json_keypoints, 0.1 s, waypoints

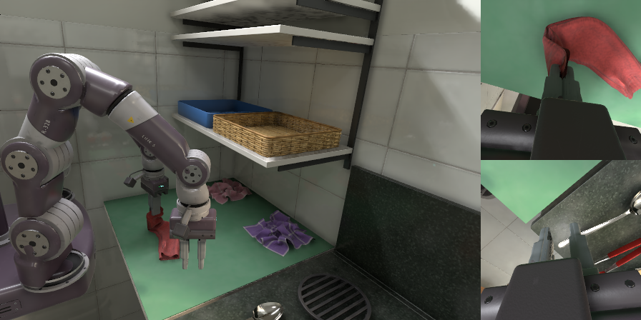R 322 -340 982, 0 -1 -100, 88 -48 0, 24. L 346 32 920, -1 1 -100, 19 -98 -1, 5. Base. Camera 100 -836 1415, 53 79 -33, 84 -54 6
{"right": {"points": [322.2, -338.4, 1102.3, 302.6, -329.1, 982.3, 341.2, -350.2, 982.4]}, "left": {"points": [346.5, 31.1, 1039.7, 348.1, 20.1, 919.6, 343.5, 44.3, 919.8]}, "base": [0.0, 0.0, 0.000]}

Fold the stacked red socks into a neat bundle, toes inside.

{"right": {"points": [321.8, -338.0, 1101.8, 302.3, -328.5, 981.8, 340.8, -349.6, 981.9]}, "left": {"points": [357.6, -7.8, 1030.0, 355.7, -17.3, 910.0, 357.6, 2.6, 910.0]}, "base": [0.0, 0.3, 0.000]}
